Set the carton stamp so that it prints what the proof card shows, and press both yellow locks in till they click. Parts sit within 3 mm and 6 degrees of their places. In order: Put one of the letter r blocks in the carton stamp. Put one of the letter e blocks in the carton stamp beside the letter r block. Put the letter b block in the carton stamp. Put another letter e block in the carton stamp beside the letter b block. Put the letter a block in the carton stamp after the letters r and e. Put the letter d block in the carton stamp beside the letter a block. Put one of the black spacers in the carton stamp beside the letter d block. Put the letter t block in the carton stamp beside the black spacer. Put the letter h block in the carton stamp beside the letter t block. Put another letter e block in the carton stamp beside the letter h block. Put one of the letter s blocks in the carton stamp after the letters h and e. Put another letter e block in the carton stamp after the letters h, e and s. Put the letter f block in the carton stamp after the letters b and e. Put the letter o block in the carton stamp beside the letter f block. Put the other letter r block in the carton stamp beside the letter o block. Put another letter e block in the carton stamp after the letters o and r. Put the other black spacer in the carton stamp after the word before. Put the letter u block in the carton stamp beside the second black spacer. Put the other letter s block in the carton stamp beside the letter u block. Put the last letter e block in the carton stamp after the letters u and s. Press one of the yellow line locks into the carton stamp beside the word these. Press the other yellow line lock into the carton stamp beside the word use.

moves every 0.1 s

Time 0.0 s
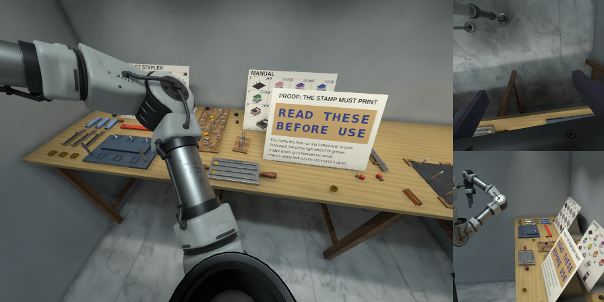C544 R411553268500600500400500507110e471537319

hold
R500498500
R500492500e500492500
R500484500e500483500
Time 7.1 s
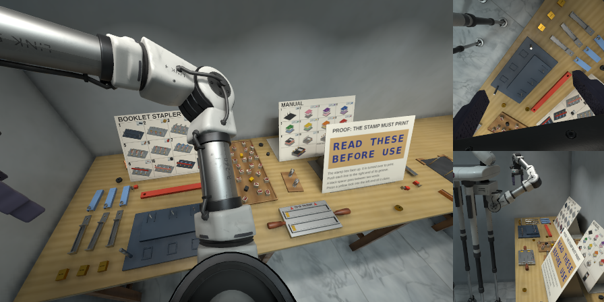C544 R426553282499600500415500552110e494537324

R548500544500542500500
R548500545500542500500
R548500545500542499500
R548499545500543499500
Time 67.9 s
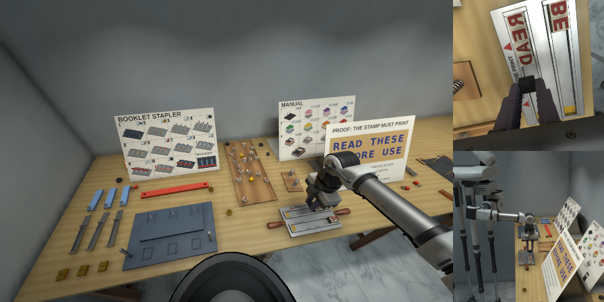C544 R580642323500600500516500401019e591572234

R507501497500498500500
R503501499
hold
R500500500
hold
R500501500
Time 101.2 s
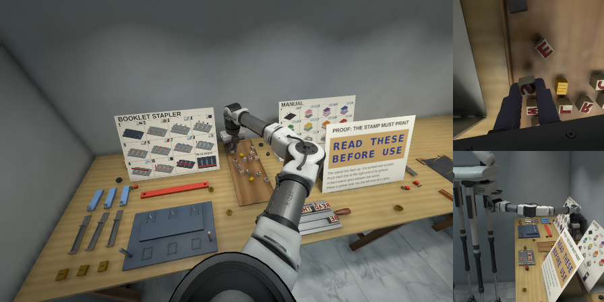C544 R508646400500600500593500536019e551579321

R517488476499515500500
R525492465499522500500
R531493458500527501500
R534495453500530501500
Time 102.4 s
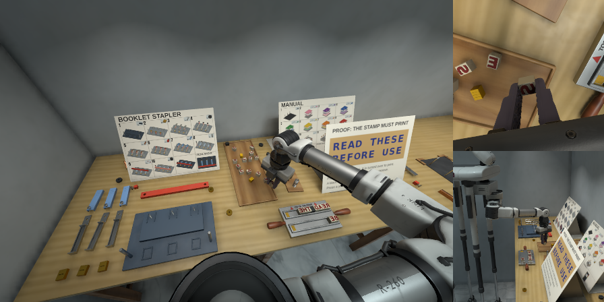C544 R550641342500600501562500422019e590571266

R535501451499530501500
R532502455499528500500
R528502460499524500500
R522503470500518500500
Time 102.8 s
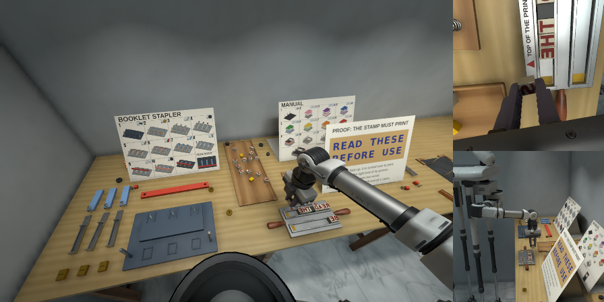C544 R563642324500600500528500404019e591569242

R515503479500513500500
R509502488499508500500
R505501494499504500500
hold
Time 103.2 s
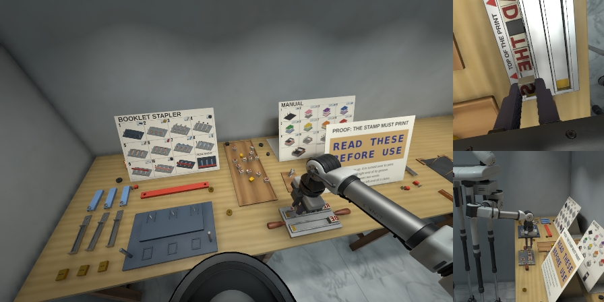C544 R566642319500600500518500402019e591569234

hold
hold
R500506500501500499500
R500511500
R500514500
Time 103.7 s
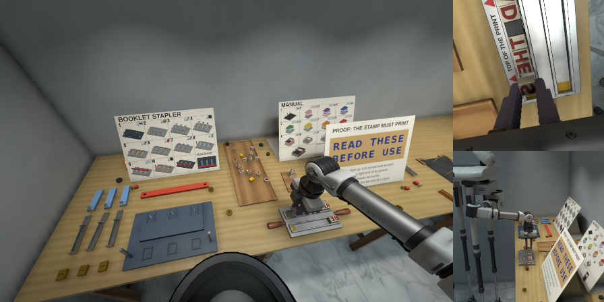C544 R566644319500600500518500402019e591570234

R501513501
R502509501e501508500
R502505500
R502504501
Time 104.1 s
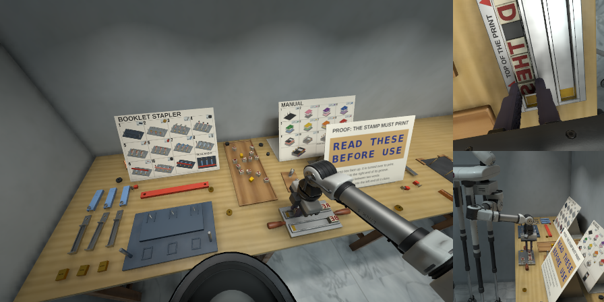C544 R567649319500600500518500402019e591572234

R501504501
hold
R500501500
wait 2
R500501500500500500515
R500501500500500500509
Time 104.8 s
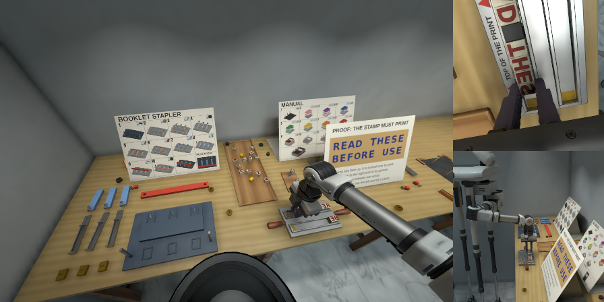C544 R567650319501600500518500402019e591573234

hold
hold
hold
hold
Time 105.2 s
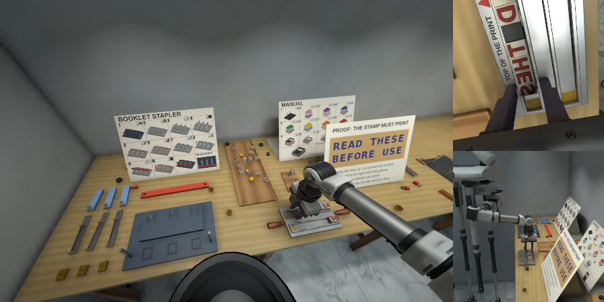C544 R567650319501600500518500402028e591573234

hold
hold
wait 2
R500495500
R500491500
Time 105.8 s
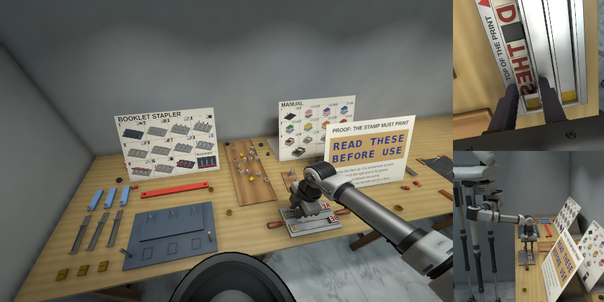C544 R567649319501600500518500402028e591572234

R500487500
R499487502
R492490514500497501500
R484494528500494500500
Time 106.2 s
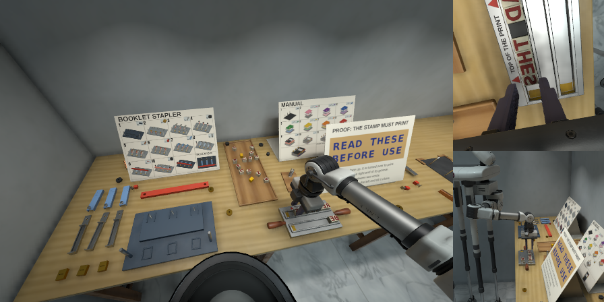C544 R566644320501600500518500402028e591570236

R475497542500491500500
R470498550500490500500
R468499554500489500500
R467499555500488500500
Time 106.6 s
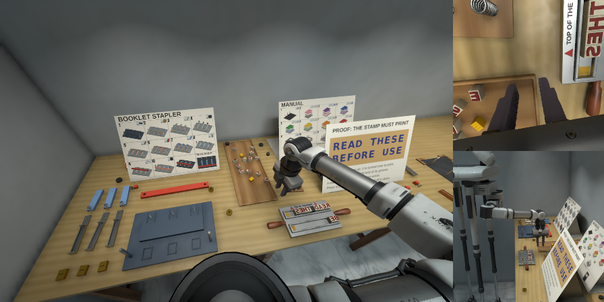C544 R554643342500600500533500406028e591571261

R467500556500488500500
R467500557500488500500
R467500557501488500500
R467500556501488500500
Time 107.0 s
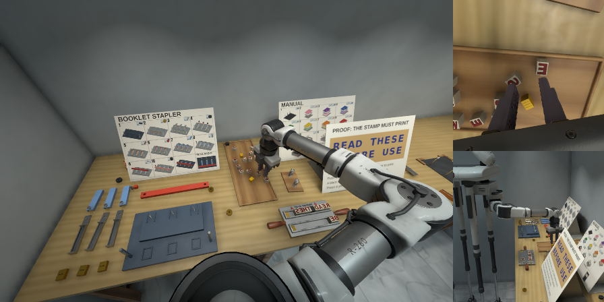C544 R540643366500600499550499413028e582572287

R467500556501488500500e468510552
R467501556501488500500
R468502557501488499500
R468502556501488499500
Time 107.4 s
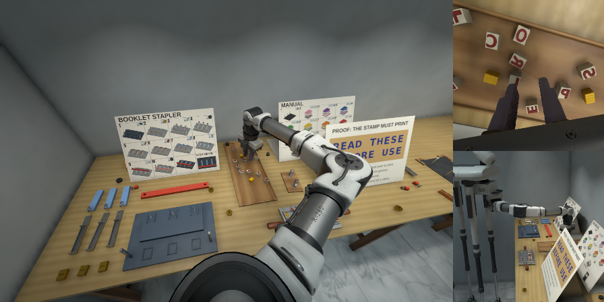C544 R525644390500600499564500423028e566577310

R470503552501489500500
R474504546501491500500
R481505535501493500500
R488505524501495499500
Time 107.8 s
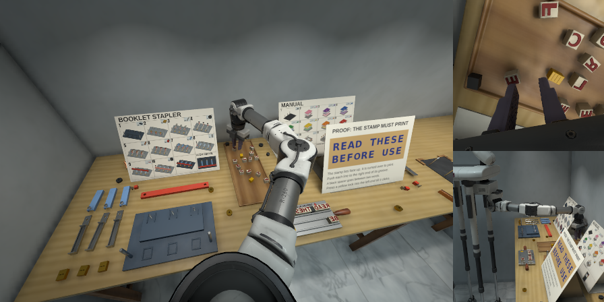C544 R514645409500600499574500433028e545580325

R494503514501497499500
R497501508501498500500
hold
hold
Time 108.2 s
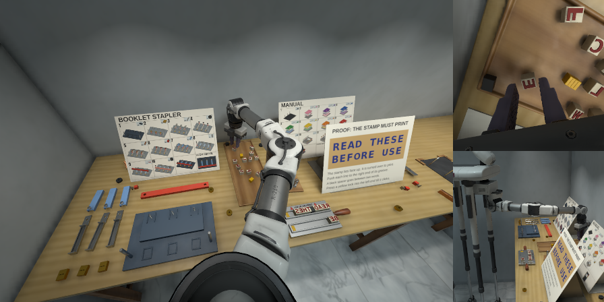C544 R512646413500600500576500435028e540581328

hold
R501506500
R501512500
R500515500
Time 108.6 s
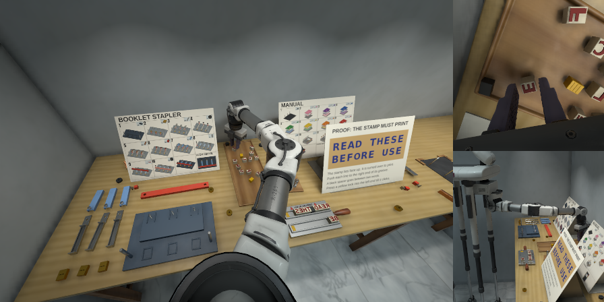C544 R512649413500600500576500435028e540582328

R500513500
R500509500
R500504500
R500502500
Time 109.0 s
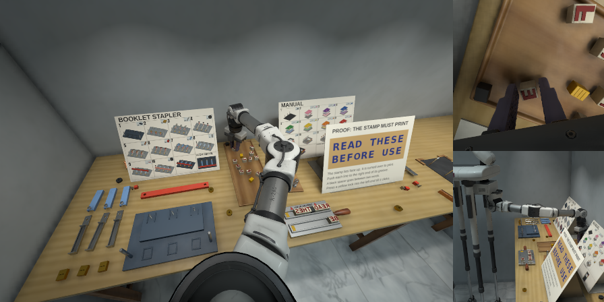C544 R512652413500600500576500435028e540584328

R500501500500500500472
R500500500
hold
hold
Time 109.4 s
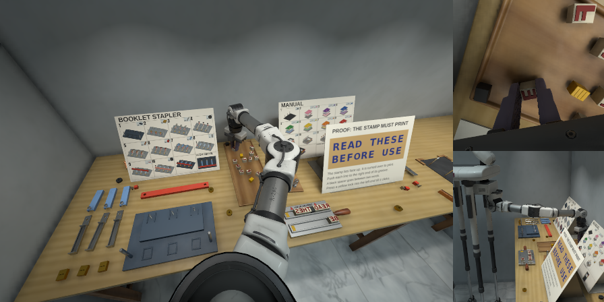C544 R512653413500600500576500435020e540584328

hold
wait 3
R500495500
R500489500
R500483500
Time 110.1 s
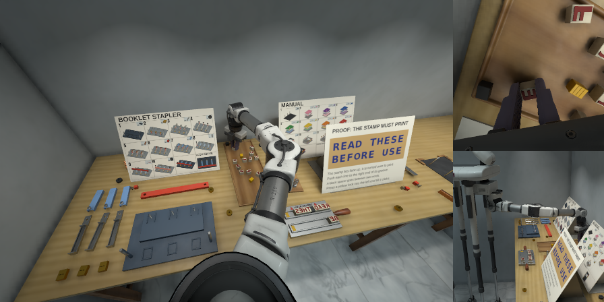C544 R512650413500600500576500435019e540583328

R501480498500499500500
R507483486500490500500
R515488472500479500500
R523492459500469500500
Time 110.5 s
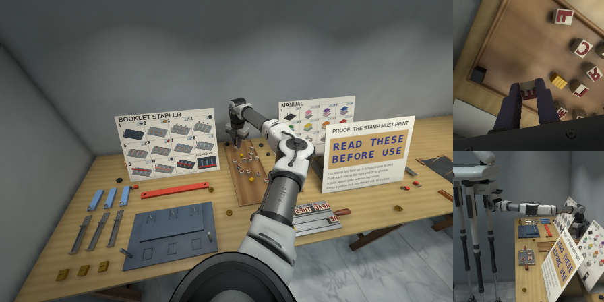C544 R514644409501600501582500443019e549578323

R527494450499463500500
R529495445498459501500
R530497443498457501500
R531499442499457500500
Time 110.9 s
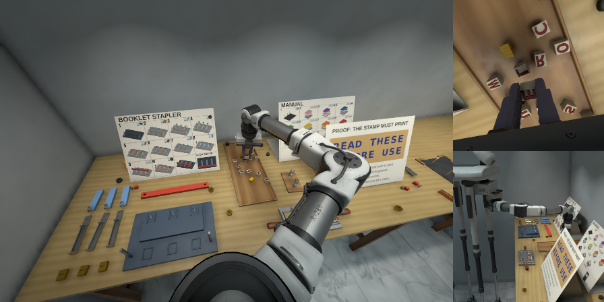C544 R527641385500600501600500503019e570575305

R531500442499457500500e538501448
R530500442498457500500
R530501442498457500500
R531500442499457500500
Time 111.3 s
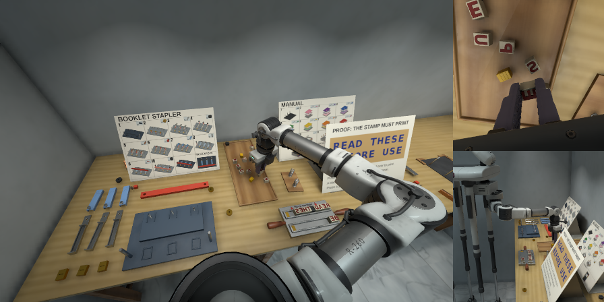C544 R540641360501600501579499561019e584574282

R531500442499457501500
R531500442499457501500
R530501443499458500500
R528502447499460500500
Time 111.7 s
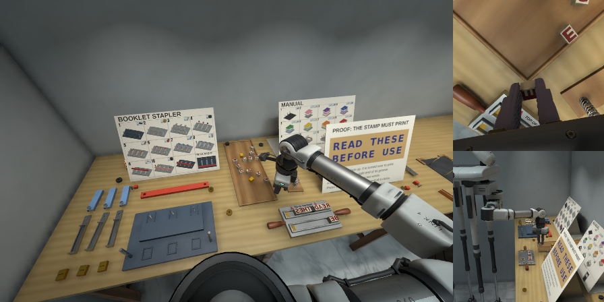C544 R553641336500600501528499596019e592574255

R525502453499465500500e501504446
R519503465499473500500
R513503476499482500500
R508502486499489500500
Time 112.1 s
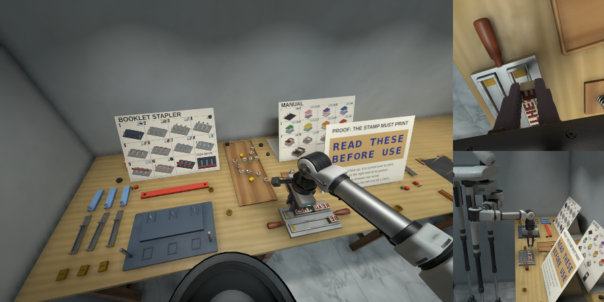C544 R561642320500600500487500599019e592575236

R504501492500494500500
hold
hold
hold
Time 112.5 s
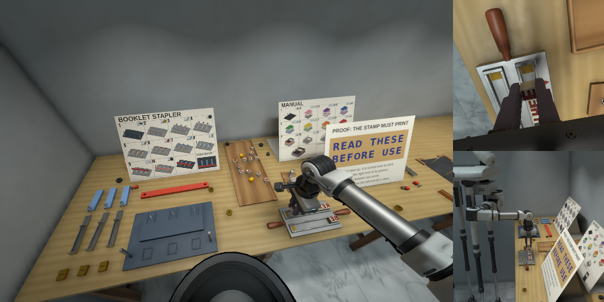C544 R562642318500600500482500598019e591575233

R500506500
R500512500
R500514500
R500513500
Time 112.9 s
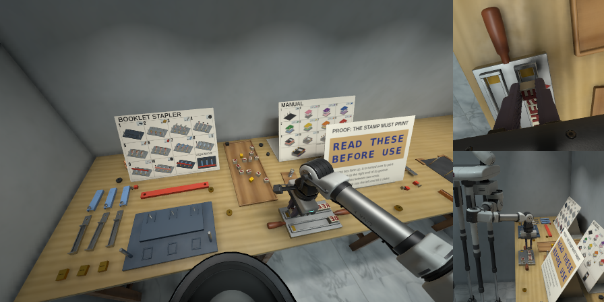C544 R562646318500600500482500598019e591577234

R501509500
R503506501
R503504501
R501503500
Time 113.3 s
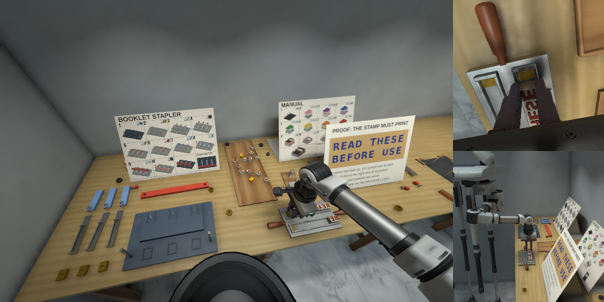C544 R563650319500600500482500598019e591578234

R500502500
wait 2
R500501500500500500514
R500501500500500500509
hold
